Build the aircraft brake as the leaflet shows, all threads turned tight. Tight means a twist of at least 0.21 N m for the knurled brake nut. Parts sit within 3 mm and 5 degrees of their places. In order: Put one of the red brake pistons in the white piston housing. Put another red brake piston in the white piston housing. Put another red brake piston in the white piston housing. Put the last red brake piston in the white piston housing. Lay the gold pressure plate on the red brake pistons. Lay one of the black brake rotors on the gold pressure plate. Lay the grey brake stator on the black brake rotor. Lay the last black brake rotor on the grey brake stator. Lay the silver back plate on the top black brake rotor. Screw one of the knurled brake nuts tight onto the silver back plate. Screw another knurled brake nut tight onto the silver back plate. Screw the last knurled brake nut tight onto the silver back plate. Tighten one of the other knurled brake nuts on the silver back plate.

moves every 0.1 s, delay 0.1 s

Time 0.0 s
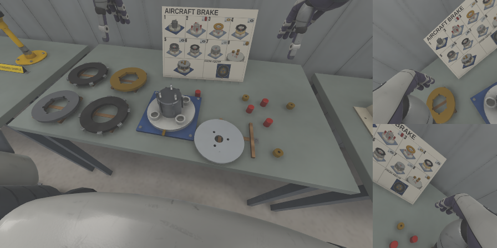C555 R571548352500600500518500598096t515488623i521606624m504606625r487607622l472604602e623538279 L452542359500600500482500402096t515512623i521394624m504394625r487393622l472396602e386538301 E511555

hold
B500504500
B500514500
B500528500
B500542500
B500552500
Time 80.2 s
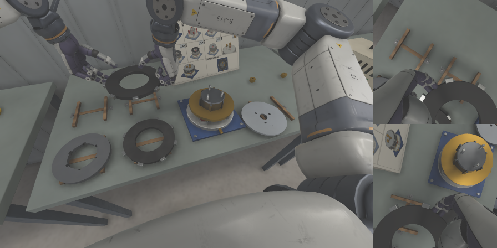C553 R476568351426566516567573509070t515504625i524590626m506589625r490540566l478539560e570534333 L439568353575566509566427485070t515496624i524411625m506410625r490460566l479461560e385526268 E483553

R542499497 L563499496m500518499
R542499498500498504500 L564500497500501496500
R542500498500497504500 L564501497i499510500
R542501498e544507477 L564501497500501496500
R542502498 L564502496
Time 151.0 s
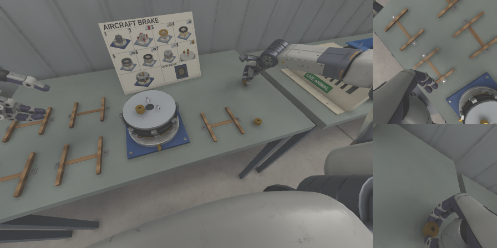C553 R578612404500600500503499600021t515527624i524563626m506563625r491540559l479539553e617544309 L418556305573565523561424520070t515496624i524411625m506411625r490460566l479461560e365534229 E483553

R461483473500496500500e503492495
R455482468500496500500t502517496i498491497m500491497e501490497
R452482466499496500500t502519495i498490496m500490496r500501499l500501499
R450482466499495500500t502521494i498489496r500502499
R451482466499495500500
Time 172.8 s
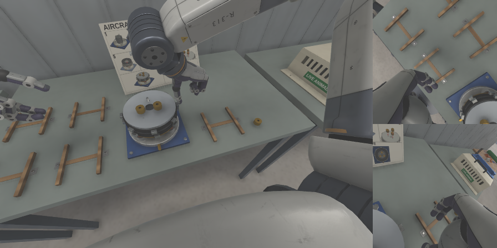C553 R505575334500600501569500572050t515514624i523579625m506580625r490541563l478539558e564498317 L418556305573564523561423520070t515496624i524411625m506411625r490460566l479461560e366534229 E483553

R549498503500480500500r500500502e573520486
R549500502500480500500
R549501503500480500500r500499501
R549506503500480499500
R549510503500479499500
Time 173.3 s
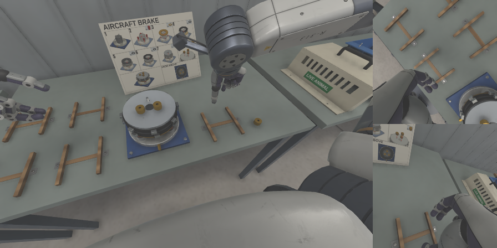C553 R529575336499600501541500591050t515514624i523579625m506580625r490541566l478539559e600509309 L418556305573564523561423520070t515496624i524411625m506411625r490460566l479461560e365534229 E483553

R547517502500479499500
R546523503500480500500
R545529503500480500500
R545533503500480500500
R545535502500480499500e524578435
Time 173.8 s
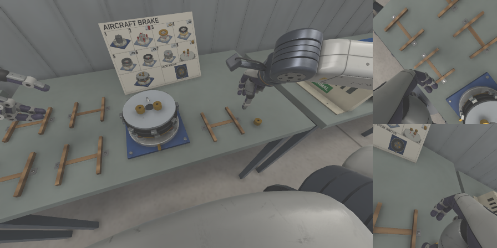C553 R552584338499600500507500600050t515514624i523579625m506580625r490540566l478539559e630541289 L418556305573564523561424520070t515496624i524411625m506411625r490460566l479461560e365534229 E483553

R544536502500480499500e512566434 Le501497498
R542534502501481499500e505548438
R536530503501483500500e501528450
R525524502501488500500
R513517501500493499500
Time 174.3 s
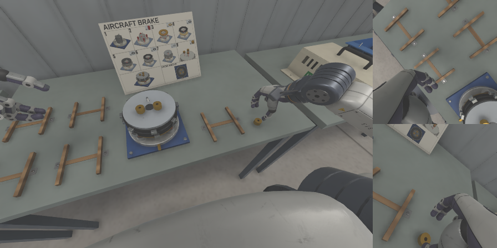C553 R572600339500600500475499597050t515514624i523579625m506580625r490540566l478539559e637570259 L418556305573564523561424520070t515496624i524411625m506411625r490460566l479461560e365533229 E483553

R504509500
R501503500
hold
R500500500
hold
R499502500t500505500i500495500m500495500
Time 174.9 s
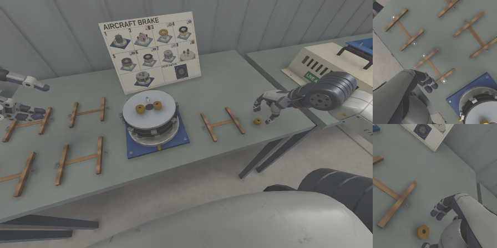C553 R576605339500600500469500595050t515514624i523579625m506580625r490540566l478539559e637571255 L418556305573565523561424520070t515496624i524411625m506411625r490460566l479461560e366533229 E483553

R500506500
R500512500t500505500i500495500m500495500e502493497
R500519500500500501500t500504500i500495500m500495500e502488497
R499520500t500504500i500496500m500495500e502487499
R500517500t500504500i500496500m500495500e502490498
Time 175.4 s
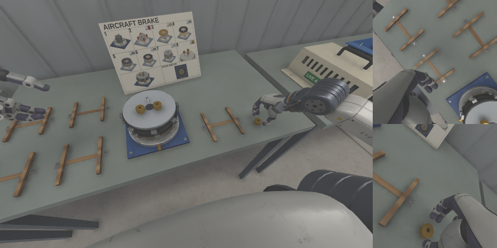C553 R575610339500600500469500595038t515520624i523572625m506573625r490540566l478539559e638569254 L418556305573564523561424520070t515496624i524411625m506411625r490460566l479461560e366533229 E483553

R500510500t500504500i500496500m500495500
Rt500504500i500496500m500495500
Rt500505500i500496500m500495500
Rt500505500i500496500m500495500
Rt500505500i500496500m500495500
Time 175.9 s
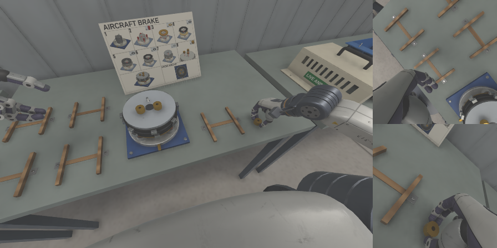C553 R575614339500600500469500595025t515526625i523566625m506566626r490540566l478539559e638566254 L418556305573565523561424520070t515496624i524411625m506411625r490460566l479461560e366533229 E483553

Rt500500499i500495500m500500499
Rt500505499i500499500m500497499
Rt501514496i499496498m500494497r500500498l501500498
Rt502521495i499494498m499491497r500500497
Rt502516496i499494498m499493497l501501497
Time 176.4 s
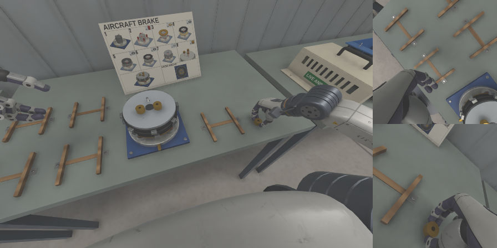C553 R575614339500600500469500595022t515527624i523565625m507565625r490540565l479539558e638566254 L418556305573565523561424520070t515496624i524411625m506411625r490460566l479461560e366533229 E483553

Rt501514496r500500497
R500499500m500492497r500500497l501500498
R499495500l500500498
R495488500r500500497l500500498
R484478501
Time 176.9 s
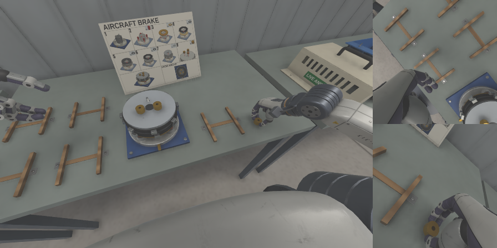C553 R575613339500600500469500595022t515528624i524565625m506564625r490540561l479540555e638566254 L418556305573565523561424520070t515496624i524411625m506411625r490460566l479461560e366533229 E483553

R473470501t501515496i499493498r500501497l500501498
R463463501t501517496i499492498m500491497l500501498
R459460501t501519494i499491497m500490496l500501498
R458459501t501520494r500501498l500501498
R457458501
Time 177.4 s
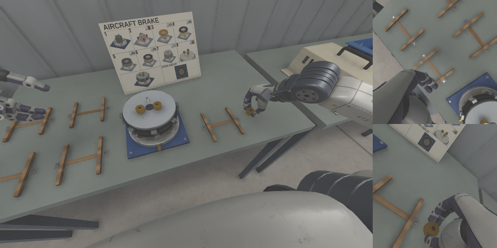C553 R560597340500600501469499595021t515528624i524564625m506564625r490541558l478541552e638559268 L418556305573565523561424520070t515496624i524411625m506411625r490460566l479461560e366533229 E483553

R457459502t502519494r499501499
R455460502m500489496r499502499
R452466502e471456550
R449473501e465453547
R445481502e458453546
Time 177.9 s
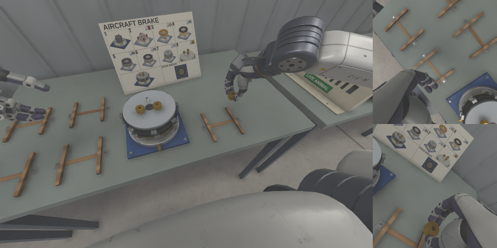C553 R538578340500600500469500595021t514528624i524564625m507565625r490543556l478542551e628542293 L418556305573565523561424520070t515496624i524411625m506411625r490460566l479461560e366533229 E483553

R443489502e451458544
R441495502500500500500
R441498502
R441500502
R441500502t504519494
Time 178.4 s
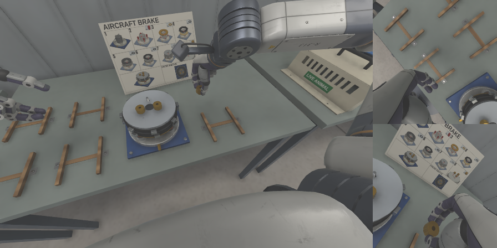C553 R510574341500600500469500595021t514528624i524564625m507565626r490543556l478542551e604522314 L418556305573565523561424520070t515496624i524411625m506411625r490460566l479461560e366533229 E483553

R441500502e439482524
R441499502e439484519
R441500501e439488515
R442500501
R448503502
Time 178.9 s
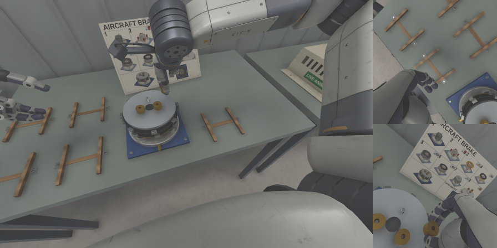C553 R481574341501600500469500595021t516528624i524564625m507564625r490543556l478542551e574514325 L418556305573565523561424520070t515496624i524411625m506411625r490460566l479461560e366533229 E483553

R459507502
R475510501
R490511500
R499508500
hold
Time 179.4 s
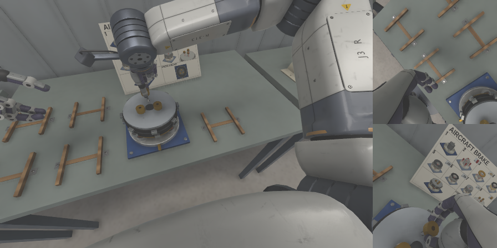C553 R466578341500600500469500595021t516528624i524564625m507564625r490543556l478542551e556515328 L418556305573565523561424520070t515496624i524411625m506411625r490460566l479461560e366533229 E483553

hold
hold
R500500500
R500501500
R501503500
R501505500t501519494
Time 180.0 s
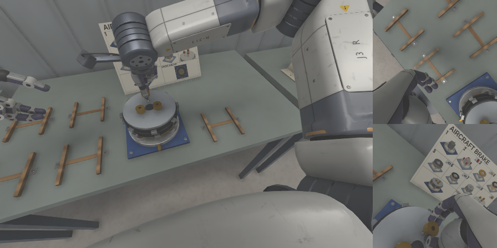C553 R466579341500600500469500595021t516528624i524564625m507564625r490543556l478542551e556515328 L418556305573564523561424520070t515496624i524411625m506411625r490460566l479461560e366533229 E483553

R500505500
R500505500
R500505500
R500505500
R500504500
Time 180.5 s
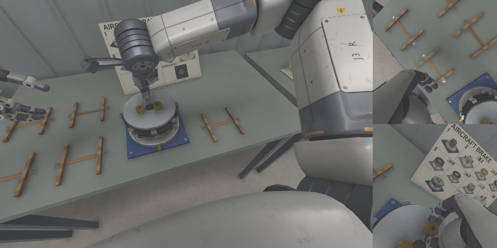C553 R466581341500600500469500595021t515528624i524564625m507564625r490543556l478542551e556516329 L418556305573564523561424520070t515496624i524411625m506411625r490460566l479461560e366533229 E483553

R500504499
R500504499
R500503500
hold
hold
